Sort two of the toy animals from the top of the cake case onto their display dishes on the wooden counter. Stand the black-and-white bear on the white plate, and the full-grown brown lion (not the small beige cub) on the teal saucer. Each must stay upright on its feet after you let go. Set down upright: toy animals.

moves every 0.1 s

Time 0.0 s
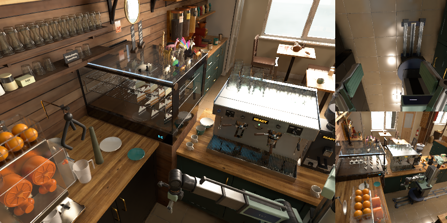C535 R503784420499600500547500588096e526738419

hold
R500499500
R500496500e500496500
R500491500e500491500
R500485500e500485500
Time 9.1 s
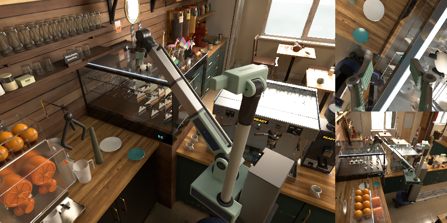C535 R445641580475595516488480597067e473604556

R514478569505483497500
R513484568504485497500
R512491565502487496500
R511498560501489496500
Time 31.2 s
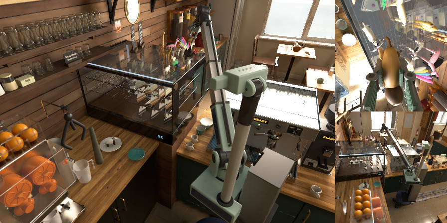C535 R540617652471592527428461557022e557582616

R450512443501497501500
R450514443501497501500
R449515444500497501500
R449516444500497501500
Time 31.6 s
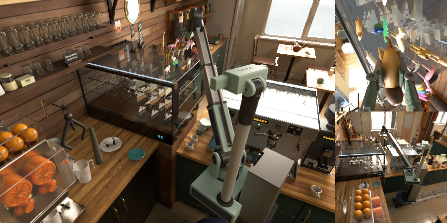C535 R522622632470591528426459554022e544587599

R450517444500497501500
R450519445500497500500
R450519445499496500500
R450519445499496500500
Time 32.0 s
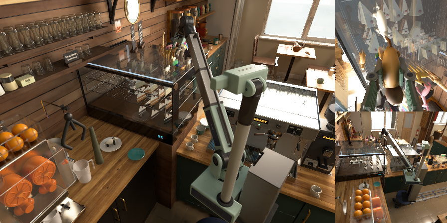C535 R506627614469591527424459551022e530593583

R450519445499496500500
R450519444499496500500
R451519443499496500500
R451519443499496500500
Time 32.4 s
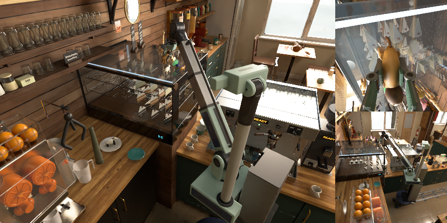C535 R489633597468591525422460548022e517599568

R452521443498496500500
R453523443498496499500
R454526444497496499500
R456530446497496498500
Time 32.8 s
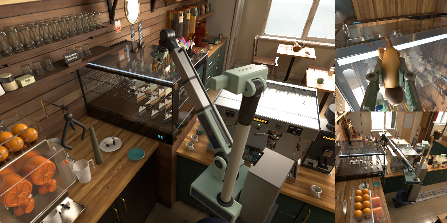C535 R476639581468592522420461546022e504606553

R458536448497496497500
R460543451496497496500
R463550456495498496500
R467555460495499495500
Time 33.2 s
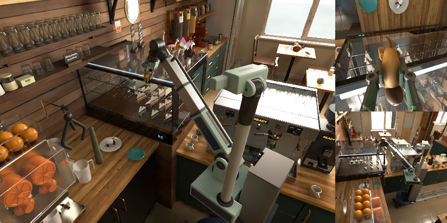C535 R461653563471594517417466544022e491617541

R471561466495500496500
R473565470
R476568474497501499500
R478569477498502500500
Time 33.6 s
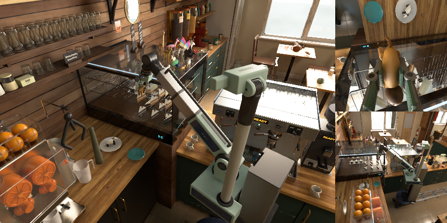C535 R452673553474596513416471546022e482634534

R480570480498503500500
R481571482
R482573484499503500500
R483573485499503501500
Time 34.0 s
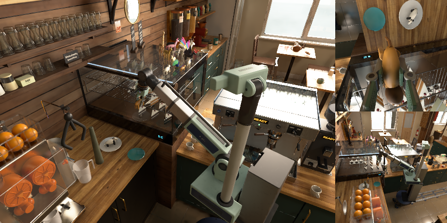C535 R446693548475596512417472548022e478654529

R484573486499503501500
R484573487498503501500
R485574488498503500500
R485574489498503500500
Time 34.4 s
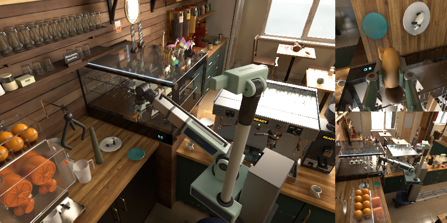C535 R440719543474596511419472552022e474675525

R486574490499503500500
R487574490499503501500
R488575490499503501500
R489574492499503501500
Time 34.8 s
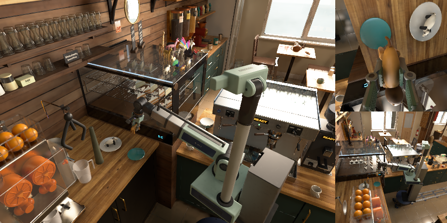C535 R436740540475596511421473555022e471695522

R490573493499503500500
R491570494499503500500
R493565494
R495560496499502500500
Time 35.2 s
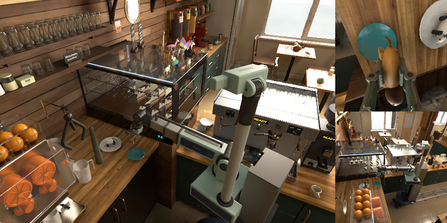C535 R433764538475596511423473558022e469714520

R497554497
R499549499
R500541499500501500500
R500531500
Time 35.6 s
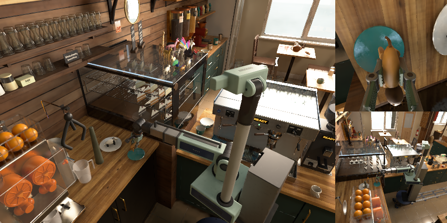C535 R432783537475596510424474559022e468728520

R500519500
R500510500
hold
hold
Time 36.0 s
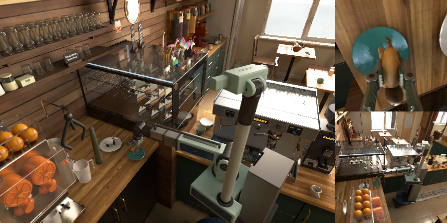C535 R432787537475596511424474559022e468732520

hold
R500507500
R500515500
R500520500
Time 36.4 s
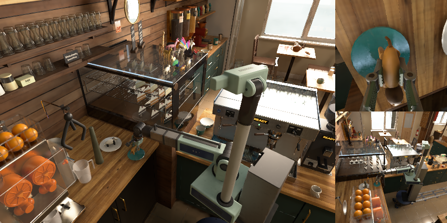C535 R432790537475596511424474559022e468734520

R500520500499500501500
R500517500
R500513500
R500509500500500500500
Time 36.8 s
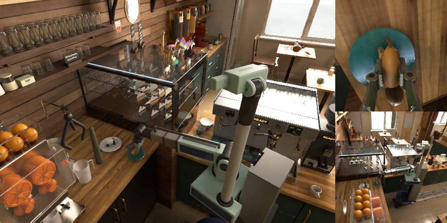C535 R432795537474596510424473560022e468739520

hold
hold
hold
R500500500500500500536
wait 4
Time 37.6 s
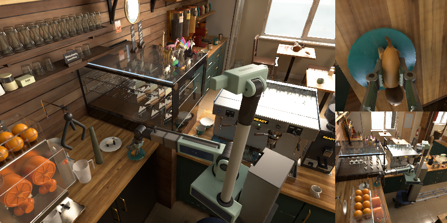C535 R432796537474596510424473559022e468740520

hold
hold
hold
R501498500
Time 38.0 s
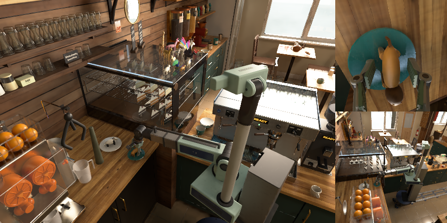C535 R432796537474596510424473559058e468740520

R502490499
R504479498
R506466497
R507457496
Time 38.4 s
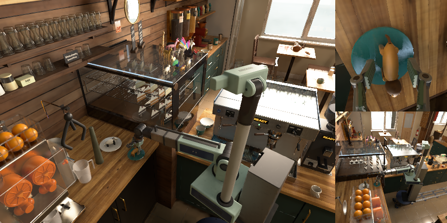C535 R433791537474596510424473559058e469735520

R508450494
R508447492
R507449490
R506454490
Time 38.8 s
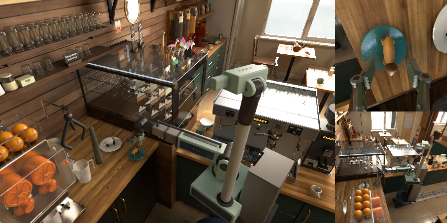C535 R435775535474596510424473559058e472722517

R505463492
R504473494
R502483496
hold
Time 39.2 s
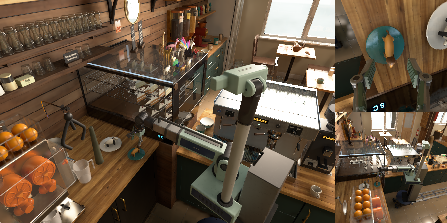C535 R436765532474596510424473559058e473714515

hold
hold
R500500500
hold
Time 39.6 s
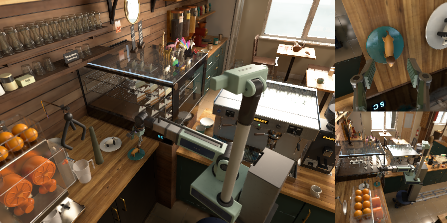C535 R436764532474596510424473559058e473713515

hold
hold
hold
hold
